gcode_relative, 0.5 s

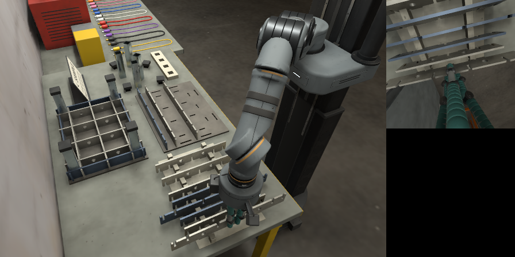R 543 379 55, 1 0 -100, -87 -50 -1, 11. Base. Camera 806 684 783, -30 -65 -70, -91 42 0

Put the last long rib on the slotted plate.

G91 G1 X-14.0 Y-51.2 Z49.6 A0.0 B0.3 C8.6 S0.4
